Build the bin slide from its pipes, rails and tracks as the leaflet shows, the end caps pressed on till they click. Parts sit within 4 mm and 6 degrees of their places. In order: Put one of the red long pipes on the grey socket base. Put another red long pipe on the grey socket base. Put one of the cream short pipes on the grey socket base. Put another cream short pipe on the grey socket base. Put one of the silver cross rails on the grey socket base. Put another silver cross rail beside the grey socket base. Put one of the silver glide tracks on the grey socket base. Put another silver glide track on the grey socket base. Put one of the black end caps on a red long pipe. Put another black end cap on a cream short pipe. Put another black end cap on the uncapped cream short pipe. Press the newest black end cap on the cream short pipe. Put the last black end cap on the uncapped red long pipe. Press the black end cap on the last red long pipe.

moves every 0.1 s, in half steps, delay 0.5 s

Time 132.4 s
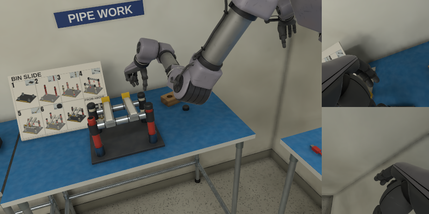C532 R642620571520598497532496595096t515488623i526605624m505606625r484606622l460602603e657593475 L470636514499600500567501426049t515485624i523421626m505421625r489460566l473463559e519596421

L597544530502500501500
L586560528
L570578523
L556590518
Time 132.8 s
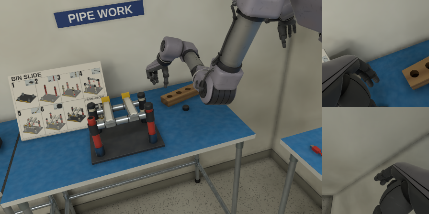C532 R642620571520598497532496595096t515488623i526605624m505606625r484606622l460602603e657593475 L493640521499600500567500426049t515485624i523421626m505421625r489460566l473463559e539602427

L536596511
L521596505
L506576502
L500554500
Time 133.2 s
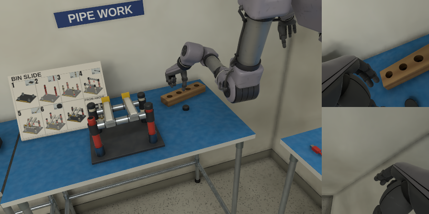C532 R642620571520598497532496595096t515488623i526605624m505606625r484606622l460602603e657593475 L511652527499600500567501426049t515485624i523421626m505421625r489460566l473463559e556602432

L498524499
hold
hold
hold
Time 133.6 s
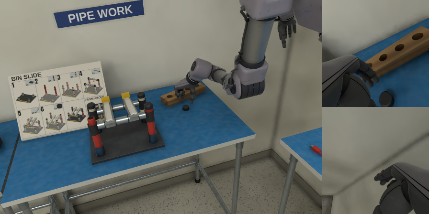C532 R642620571520598498532496595096t515488623i526605624m505606625r484606622l460602603e657593475 L517671529499600500567501425049t515485624i523421626m505421625r489460566l473463559e558601436

hold
L499518502t500499500i500501500m500501500
L499534502t500495500i500505500m500505500
L500534503i499506500
L500528500t500495500i499506500m500505500
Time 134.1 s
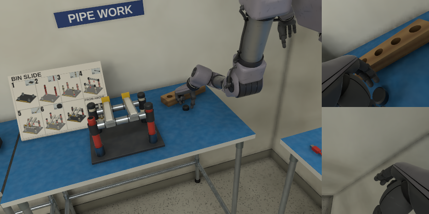C532 R642620571520598497532496595096t515488623i526605624m505606625r484606622l460602603e657593475 L517674529499600501567501426049t515485624i523421626m505421625r489460566l473463559e557601436

L502526494t501495500i499506500m500505500
Lt502494500i499506500m500505500
Lt502493500i499506500m500505500
Li499506500m500505500
